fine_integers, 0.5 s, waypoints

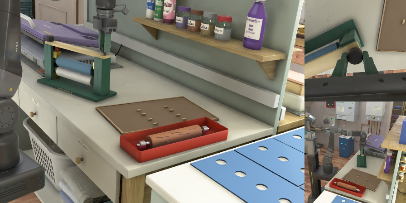R 524 17 211, 0 -1 -100, -16 -99 0, 31. Camera -444 -1162 570, 69 64 -35, 70 -71 7
52441,1724,21071,31264,-2518,31,3075

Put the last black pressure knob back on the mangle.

52461,1710,20134,31261,-2519,13,14
